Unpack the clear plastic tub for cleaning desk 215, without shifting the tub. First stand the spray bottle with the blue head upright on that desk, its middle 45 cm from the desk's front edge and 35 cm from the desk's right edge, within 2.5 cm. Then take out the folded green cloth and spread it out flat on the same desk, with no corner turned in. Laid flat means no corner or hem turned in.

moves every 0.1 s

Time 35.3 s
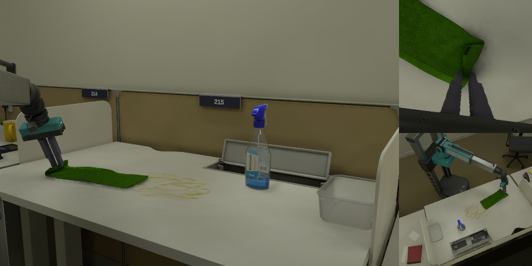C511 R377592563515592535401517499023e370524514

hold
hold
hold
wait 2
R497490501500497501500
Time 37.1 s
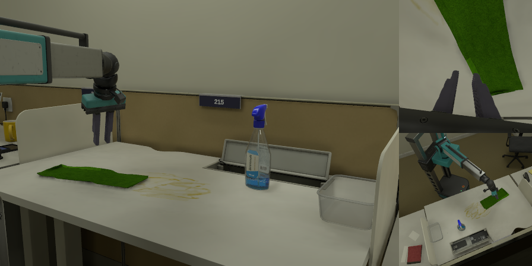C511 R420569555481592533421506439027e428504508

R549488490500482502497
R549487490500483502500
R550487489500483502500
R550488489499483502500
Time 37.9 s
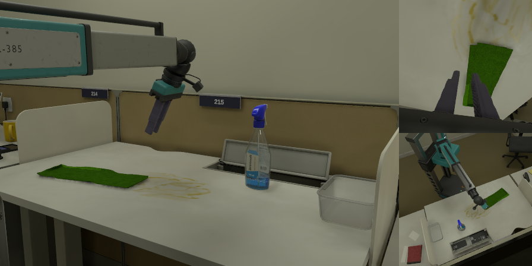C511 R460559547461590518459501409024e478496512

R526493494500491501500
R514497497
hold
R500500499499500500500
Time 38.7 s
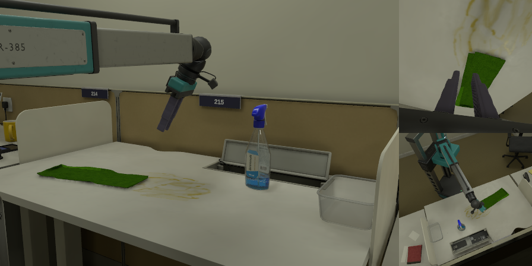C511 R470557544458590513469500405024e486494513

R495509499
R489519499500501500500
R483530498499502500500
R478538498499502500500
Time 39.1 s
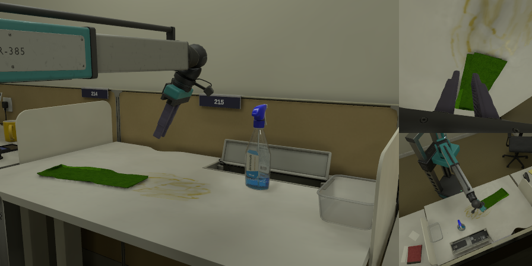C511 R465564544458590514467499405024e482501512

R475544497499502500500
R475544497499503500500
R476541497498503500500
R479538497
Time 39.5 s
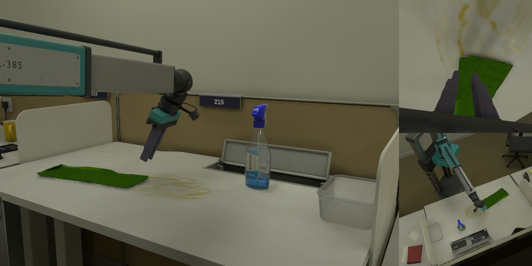C511 R455582543459590513464497407024e473517511

R485530499499501500500
R490522500500501500500
R494517501
R497514501
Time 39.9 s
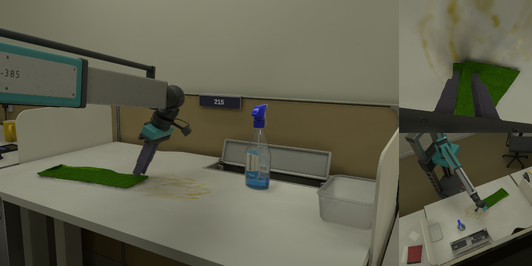C511 R450593542459590513463497407024e468527511

R499508500
R500503500500500500497
R500503500500500500496
R500502500500500500509
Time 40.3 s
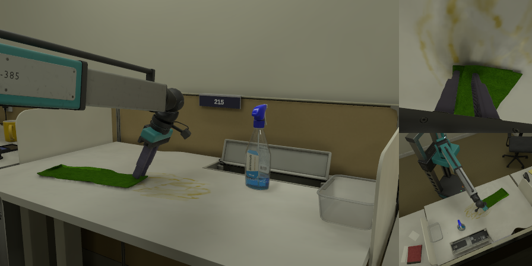C511 R449595543459590513463497407021e468528511

hold
hold
hold
hold
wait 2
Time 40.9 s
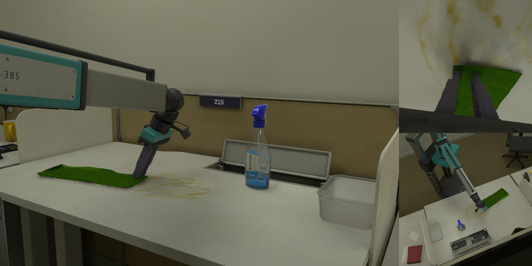C511 R449595543459590514463497407023e468528511

R500501500499500500490
R500501500499500500490
R500501500500500500490
hold
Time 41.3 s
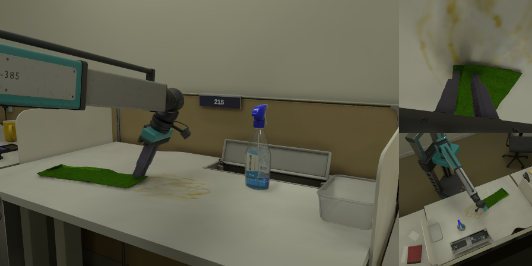C511 R449595543459590513463497407015e468528511

hold
R500502500500500500493
R500501500500500500493
R500501499500500500493
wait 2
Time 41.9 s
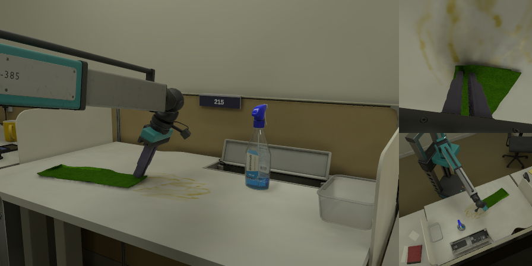C511 R449595543458590514463497407006e468528511

hold
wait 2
R501502500499500499490
hold
R500502500500500500500
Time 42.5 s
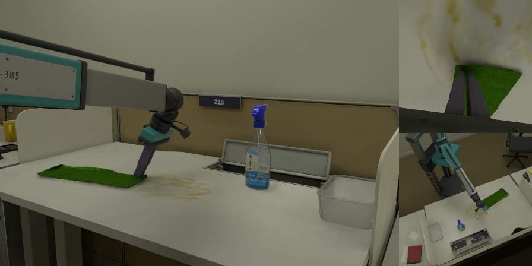C511 R449595543459590513463497407006e468528511

hold
hold
hold
hold
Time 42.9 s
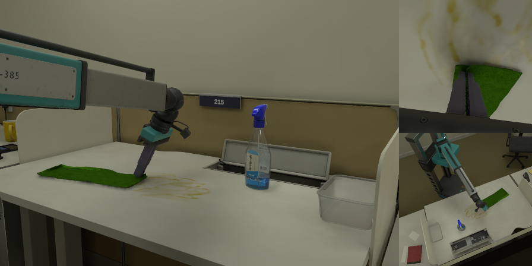C511 R449594543458590514463497407003e468528511

R500493496501499498500
R498482492502498497500
R493470485504499495500
R489464478505501494500
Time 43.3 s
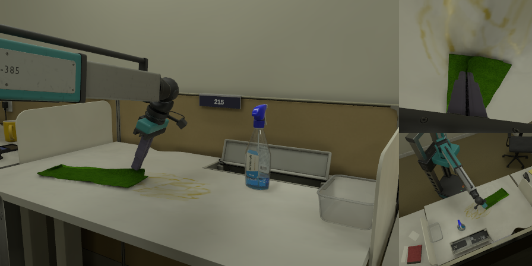C511 R447585538463591517464503407002e464521506

R487470471505504494500
R486478469505507495500
R485486468505508495500
R485491467505509495500
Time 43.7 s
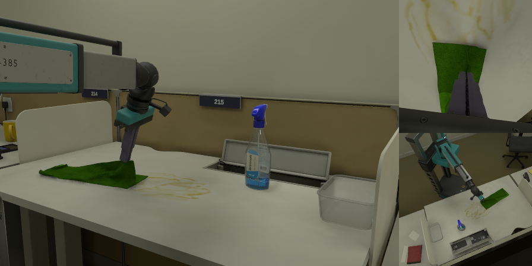C511 R441577525473592527455513412002e452511485

R485494466505509496500
R485499466506509497500
R484503466506510497500
R484508464503510496500
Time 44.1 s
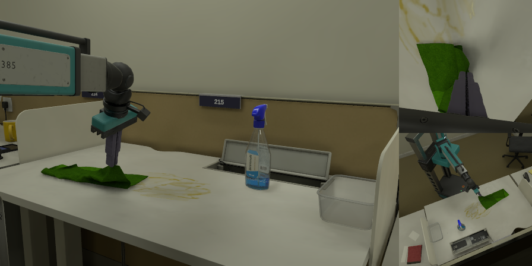C511 R434577510483591538444523420002e439511463

R483516462498511496500
R484524465495510498500
R489528475495507501500
R493528484496504503500
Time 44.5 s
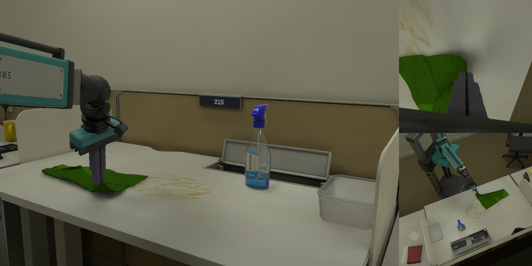C511 R429587497489593535435520427002e428517449

R496525490498502503500
R497519494499501503522
hold
R500502500
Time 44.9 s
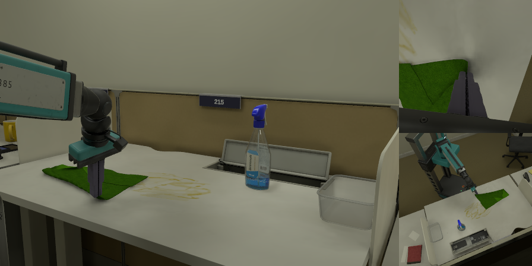C511 R428593495486593534433517428002e429523448

R500500500
hold
hold
hold
hold
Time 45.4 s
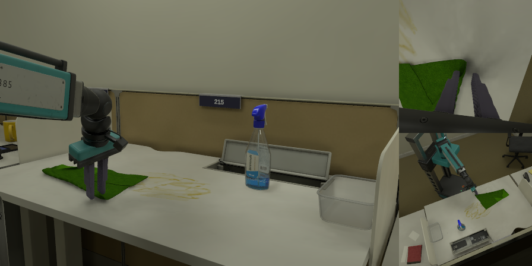C511 R428593495486593534433517428024e429523448

hold
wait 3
R499490501
R498480503499499501500
R495470510499496502500
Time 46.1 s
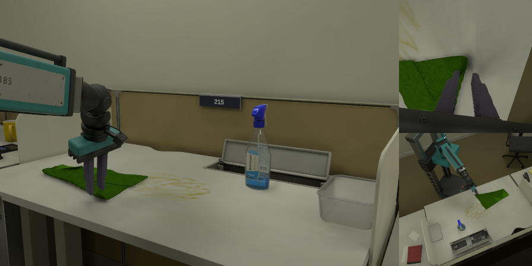C511 R427589495486593534433516427024e429519449

R492466520499494502500
R488470531499493503500
R484477539498493504500
R483480543498492504500
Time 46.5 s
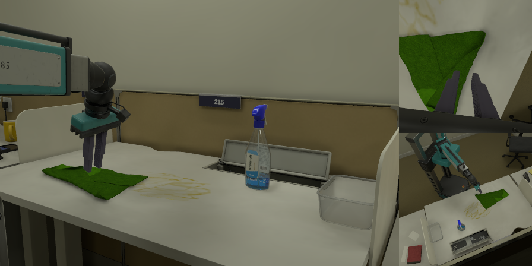C511 R422577507479593530440512421024e429510463

R482480543498492504500
R483480542499492504500
R482480543499492504500
R482480543499492504500
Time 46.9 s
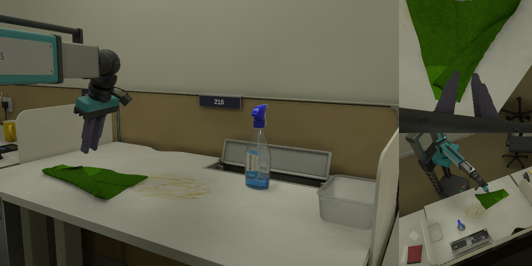C511 R416569523471593525449507414024e429503485

R483480542499493504500
R483480541499493505500
R485482539499493504500
R487485532499494503500
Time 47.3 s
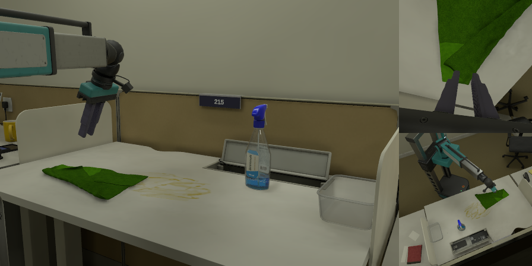C511 R408560543462591518459502409024e428497506

R491490521499496502500
R496495510
R499498503
hold
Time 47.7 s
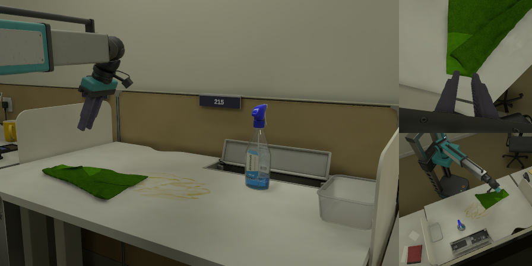C511 R405557549460590516463500407024e428494514

hold
R499506503500503501500
R497512506500507501500
R495519509500511501500
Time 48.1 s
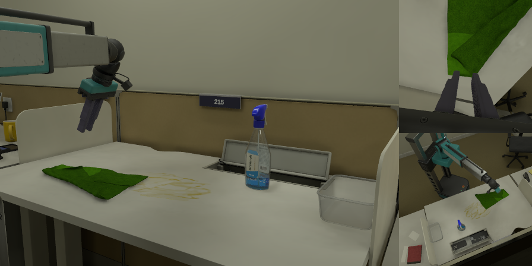C511 R405558550460590517460500408024e427497513

R493524511500515500500
R492527513500517500500
R492528513500517501500
R493528513500517501500
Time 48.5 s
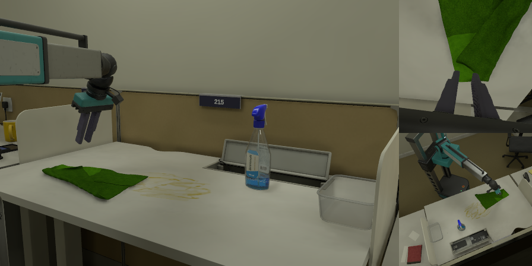C511 R402570556465590526438499421024e422507513

R494529513500517501500
R493528513500517501500
R493528513500517501500
R494526512500516500500
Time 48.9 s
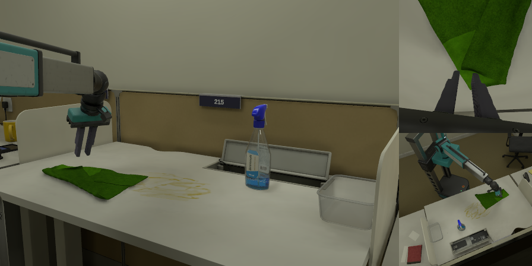C511 R399583561471589534421497439024e416517513

R494524510499514500500
R495519508500509501500
R497517505500505501500
R498515503500502500500
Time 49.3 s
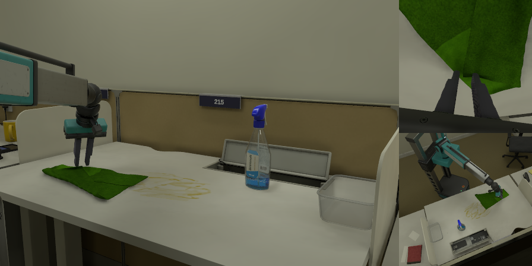C511 R397592565475589538412496452024e411525514

R498513503
R499508502
R500503500500500500497
R500502500500500500509
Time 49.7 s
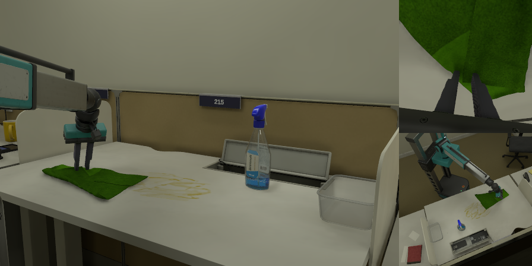C511 R396595565476589538412496452024e410528514

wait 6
R500501500500500500490
R500501500500500500490
R500501500499499500490
hold
R500501500500500500500
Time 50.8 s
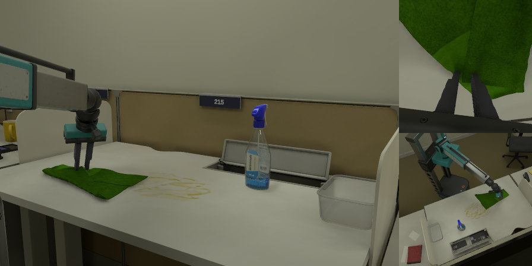C511 R396595565475589537412496452023e411528515

hold
R500501500500500500493
R500501500500500500493
R500501500500500499493
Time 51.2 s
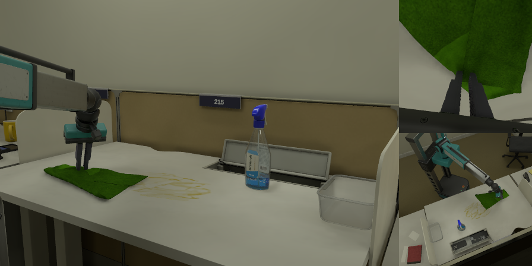C511 R396595566476589538412496452013e411528514

hold
hold
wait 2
R499502499499499500490
hold
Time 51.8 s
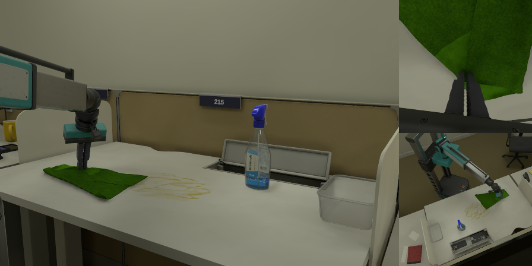C511 R396595566476589538412497452005e410528514

hold
R500502500500500500500
hold
hold
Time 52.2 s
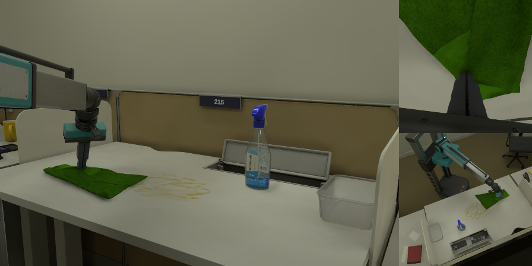C511 R396594565476589538412497452002e410528514

hold
hold
hold
R498494497500497499500
R495483494501493497500
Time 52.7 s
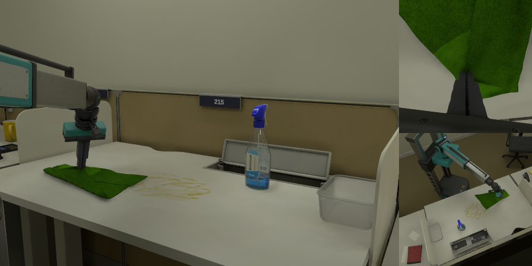C511 R396592565476589538414498450002e410527514

R489471489502488495500
R484464483502485494500
R480468477502484494500
R477476473502483493500
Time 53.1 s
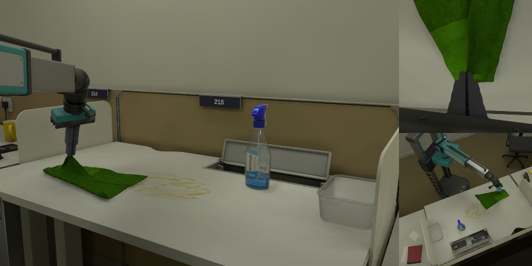C511 R389579557476590536427507432002e405515508

R476484472502483493500
R476490472501483492500
R477494473501484492500
R476497472501484492500
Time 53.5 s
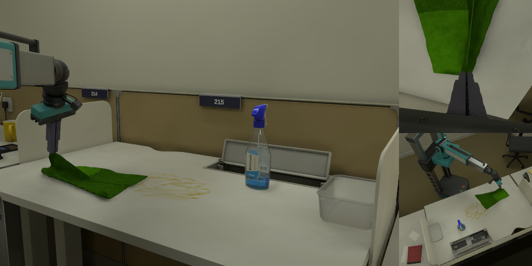C511 R378575545479592532447516417002e394509499

R476500472501484492500
R476504472501484491500
R476508472501484491500
R477511473502484492500
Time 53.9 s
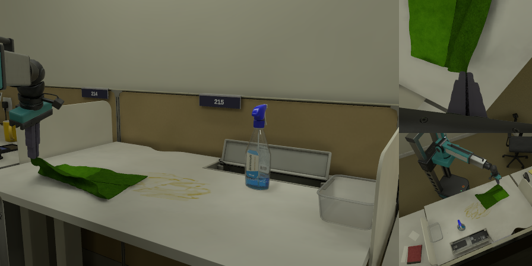C511 R369576534483594530468523408002e382509488

R479516474502484493500
R481520476501486493500
R485524482500490493500
R490527487500493494500
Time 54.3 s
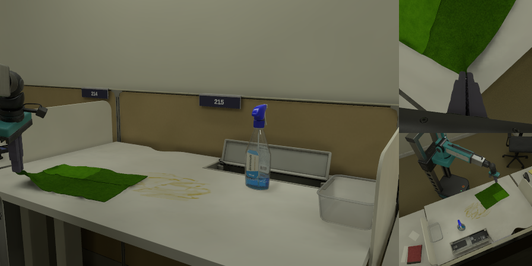C511 R360586524488595528490527404002e373515480

R494526491500496496500
R496522493500497497522
R498513496
hold
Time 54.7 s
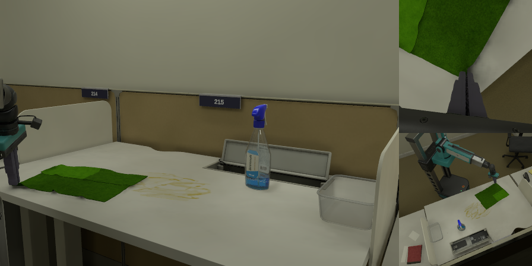C511 R359594521491596528495528404002e370523477

hold
hold
hold
hold
hold
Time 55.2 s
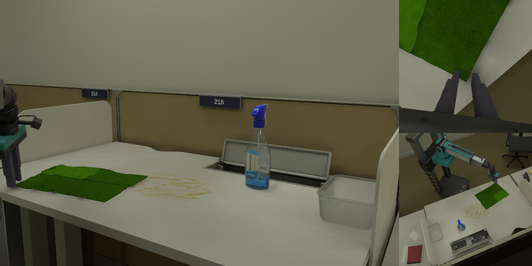C511 R359594521491596528495528404024e370523477

R498489498
R497476497499502502500
R504466503497504505500
R515462512496506508500
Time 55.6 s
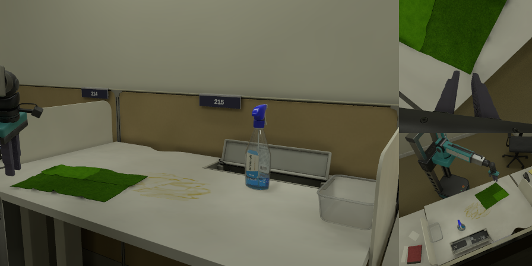C511 R360583522487596526490525404024e371515478

R526465522495507511500
R533471528494508512500
R536473531494508512500
R536473532494508512500
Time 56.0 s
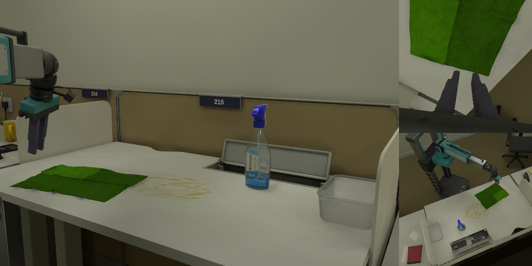C511 R374570534473594520475513404024e390504492

R535474531494508512500
R534475530494508511500
R528480524495506508500
R519485517497505506500
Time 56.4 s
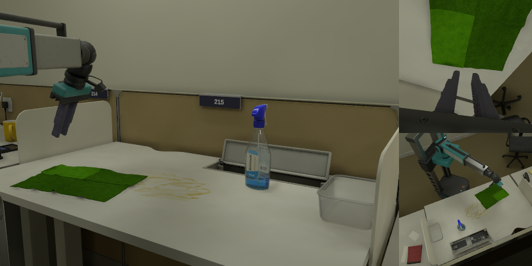C511 R387560545462591516465501407024e410498508

R509492509
R504497503500501501500
R500500500
hold
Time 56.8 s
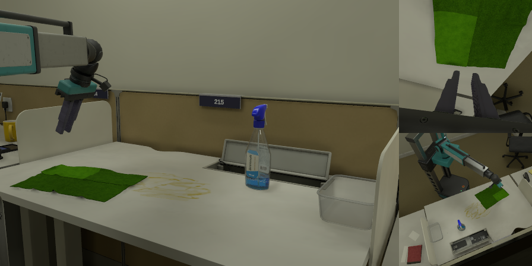C511 R389559546460590516463500407024e414496510

hold
hold
R495508502
R490518504
R483529507501500499500
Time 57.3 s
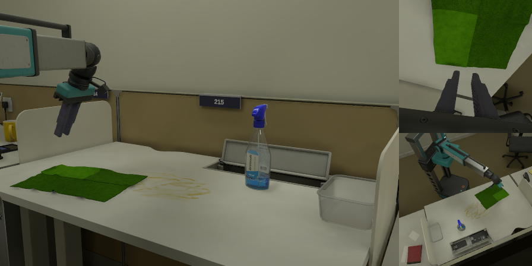C511 R387563547460590516463500407024e412500511

R479537508501501499500
R476541509502501500500
R476541509
R477539509501501499500
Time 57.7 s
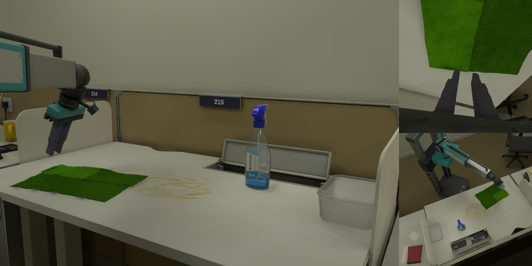C511 R377579551461590518462502407024e403514513

R479535508501501499500
R486528506
R491520504
R495516502
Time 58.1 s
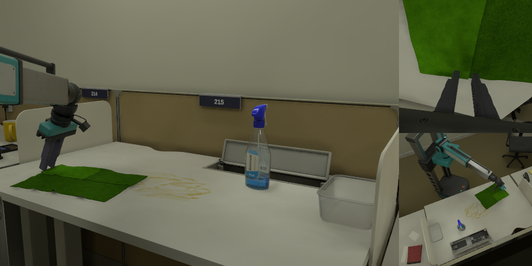C511 R370592554461590519461503408024e397525515

R497514501
R499509500
hold
R500502500500500500497
R500502500500500500496
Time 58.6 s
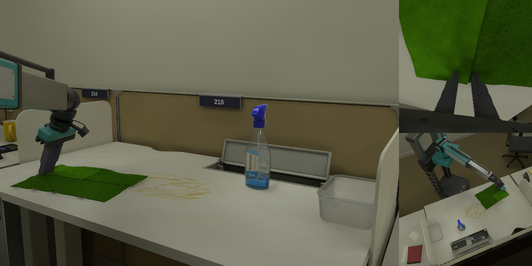C511 R369595554461590520461503408024e396528516

R500502500500500500508
hold
hold
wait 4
R500501500500500500490
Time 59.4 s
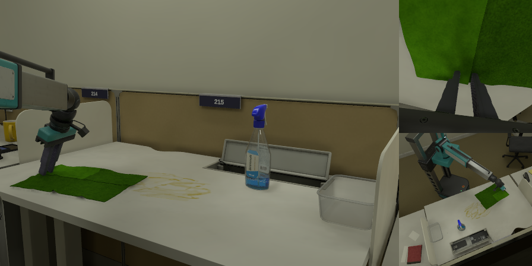C511 R369595554461590520461504408022e396528515

R500501500500500500490
R500501500500500500490
R500501500500500500490
R500501500500500500494
R500501500500500500494
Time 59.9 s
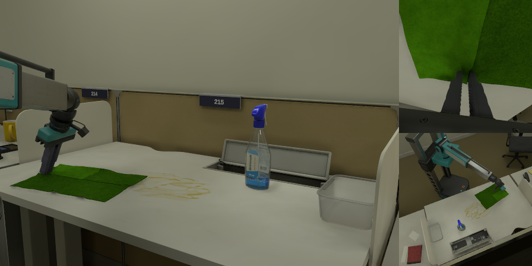C511 R369595554461590520461504408012e396528515

R500501501499500500494
R500501501499500500495
hold
hold
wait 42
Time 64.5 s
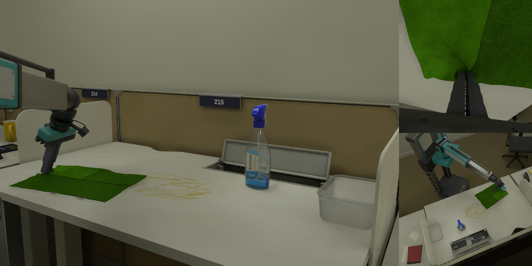C511 R369595554461590519462503408003e396528516

R502491503499503500500
R504479508497506501500
R507468517495509503500
R510463526493511503500
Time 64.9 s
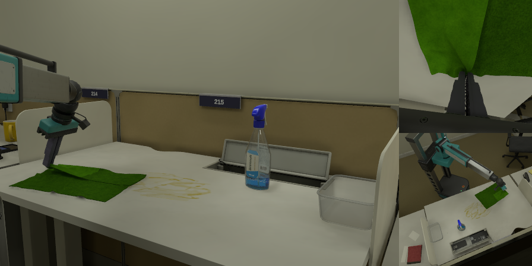C511 R371587558461590519454499411003e397521520

R514468536493511503500
R516476543493511502500
R518486547496511501500
R519493548501511499500
